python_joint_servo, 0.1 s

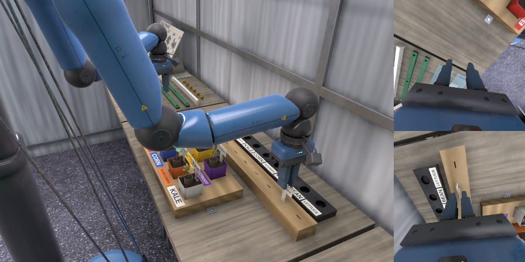R joints 20 12 87 0 -100 -100, 485 -363 955, -1 0 -100, -98 17 1, 13. L joints 10 5 105 0 -110 90, 454 282 1001, 0 0 -100, -98 -17 0, 35. Torso joints 845. Base. Camera -31 -737 1457, 47 73 -50, 84 -55 -1
right.servo_j([0.346, 0.211, 1.527, -0.004, -1.742, -1.744])
right.gripper.move(0.013)
left.servo_j([0.177, 0.087, 1.833, 0.002, -1.921, 1.569])
left.gripper.move(0.035)
torso.move(0.845)
base.move(0.000, 0.000, 0.000)

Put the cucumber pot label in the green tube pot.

right.servo_j([0.347, 0.209, 1.493, -0.004, -1.705, -1.744])
